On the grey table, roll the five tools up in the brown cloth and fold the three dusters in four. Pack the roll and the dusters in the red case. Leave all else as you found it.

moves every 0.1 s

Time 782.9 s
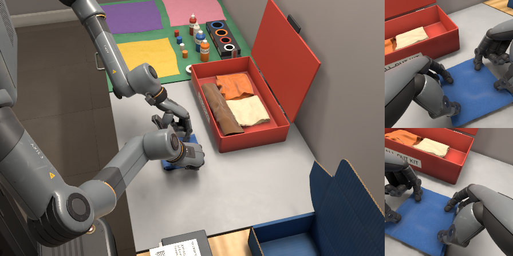C545 R497735451476592532595517524026t516517624i526575625m506543575r487540566e446657354 L491735475494591460405483475026t517483624i526425625m506456575r487460567e413645544

hold
hold
R498502500i500500499 L499501500
R496502499 L497501499
R493501498 L493501499
R489501498 L489501499
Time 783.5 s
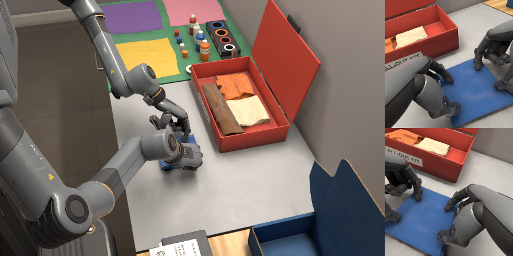C545 R495735451475592532595517524026t516517624i526575624m506543575r487540566e445657353 L489735475494591460405483475026t517483624i526424625m506456575r487460567e412645544

R485501497i500500501 L485501498500500500500i500501500
R483500497 L482500497
R482500496 L481500498
R481500496 L482500497
R482500496 L482500496
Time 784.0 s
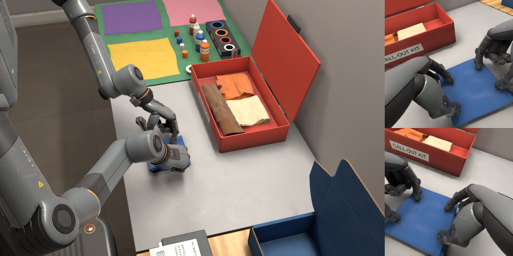C545 R486735449475592532595517524026t516517624i526575625m506543575r487540566e440658349 L479735473494591460405483475026t517483624i526425625m506456575r487460567e406647547

R482500496 L482500497
R482500497 L481500497
R482500497 L481501497
R481501497 L482501497
R481502497 L482501496
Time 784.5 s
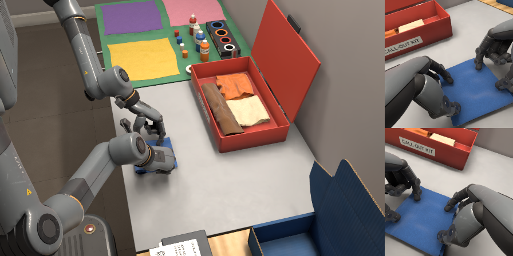C545 R476735447475592532595517524026t516517624i526575625m506543575r487540566e433659346 L469735471494591460405483475026t517483624i526425625m506456575r487460567e399649549

R482502497 L482502496
R482502497 L482501497
R481502497 L482500498
R482501496i500499500 L482500497i500499500
R483500496 L483500497
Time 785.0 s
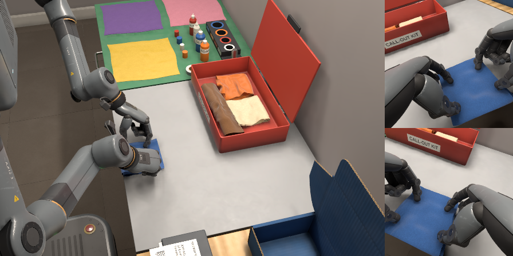C545 R466735445475592532595517524026t516517624i526575625m506543575r487540566e426659343 L459735469494591460405483475026t517483624i526425625m506456575r487460567e393650550

R485500497 L485500498
R488500498 L488500498
R492500499 L493500498
R496500499 L496500499i500501500
hold
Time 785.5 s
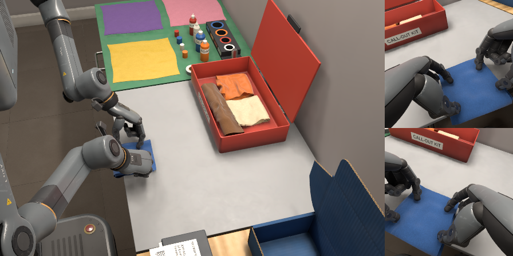C545 R461735444475591532595518524026t516517624i526575625m506543575r487540566e422659341 L454735468494591460405483475026t517483624i526425625m506456575r487460567e389651551

R500500500
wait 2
R500497500t500495500i500506499 L500497500t500505499i501495500
R499493500i501507499 L499493500i501494500
R499488500500500499500i500505500 L499488500t500504500
R498484499501500498500 L498484500500500498500i500499500
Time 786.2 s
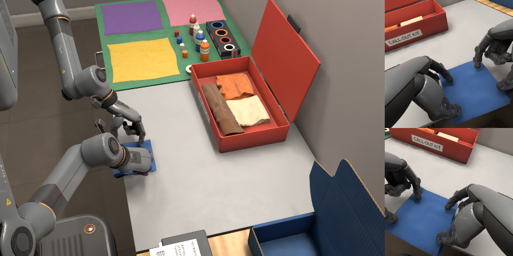C545 R461732444475592532595517524033t516513624i527581624m506543575r487540566e422658340 L454732468494591460405483475033t517487623i527420625m506456575r487460567e389650552

R495486499502500493500i500499501 L496486499502500493500
R493489499503500488500i500499500 L493489498503500488500e484504500
R491492499503500486500 L491492498503500486500e482505499
R490494499503500485500 L490494498503500486500
R490496499504500485500e469502498 L490495499504500485500
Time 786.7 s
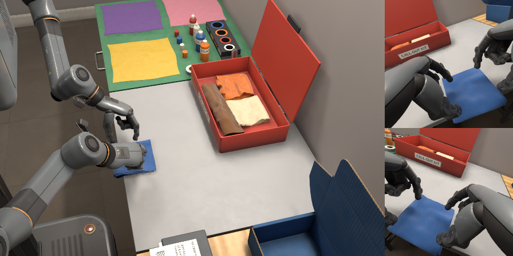C545 R458726443495593536597495525033t516512624i527580625m506543575r487540566e410659337 L451726468513593465403504475033t517488624i527420625m506456575r487460567e380651552

R490497499504500486500 L491496499503500485500
R489498498504500486500 L490498498503500486500
R489499498504500486500 L490499498503500486500
R489501498504500486500 L490501498503500486500
R489502497503500486500 L489502497503500486500e494507493
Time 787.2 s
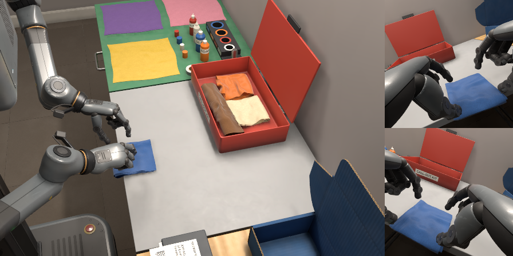C545 R454725443517589542593471524033t516512624i527580625m506543575r487540566e394659338 L447725467536588470407530476033t517488624i527420625m506456575r487460567e371655549

R488502497503500486500 L489502497504500486500
R488503497504499485500 L489503497504500486500
R488504497504499486500 L488504496503500486500
R488504498504499486500 L488505496503500486500
R488505498504500486500 L488506497503500486500
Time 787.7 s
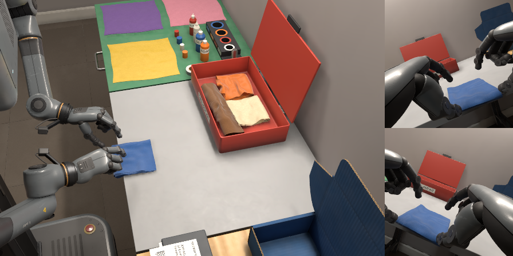C545 R447726441542576549580443521033t516512624i527580625m506543575r487540566e395659338 L441726466561576477421557480033t517488624i527420625m506456575r487460567e369660544

R490505498504500486500 L489506498503500486500
R491507498503500486500 L490507498503500486500
R491509498503500486500 L491509498504500486500
R492512498504500486500 L492512498504500486500
R493515498504499486500 L493515499503500486500
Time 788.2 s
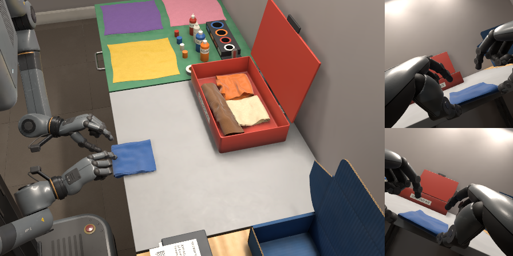C545 R442730440561558554561422515033t516512624i527580625m506543575r487540566e397664344 L436730464579558482440578484033t517488624i527420625m506456575r487460567e369667536

R496519499503499487500 L496519499503500487500
R500522500502500489500 L500522500503500489500
R505520501501500493500 L506520501502500493500
R509516502501500496500 L510516503501500496500
R509510502 L510510503
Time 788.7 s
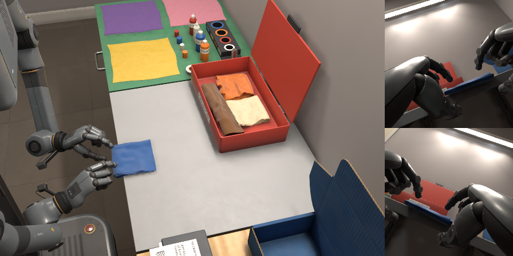C545 R444740440570543557545412512033t516512624i527580625m506543575r487540566e401672357 L437740465589543484455589488033t517488624i527420625m506456575r487460567e373674523

R507504502 L507504502
R504501501
L501500500
hold
hold
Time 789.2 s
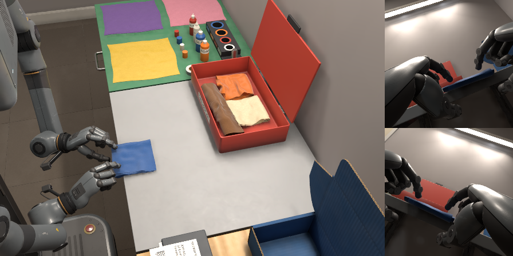C545 R445741441570544557545412512033t516512624i527580625m506543575r487540566e402673358 L439741465589543484455588488033t517488624i527420625m506456575r487460567e374674522

R502500500 L502500501
R503500501 L503500501
R506499502 L506499501
R508498503 L508498502
R510496503 L510496503
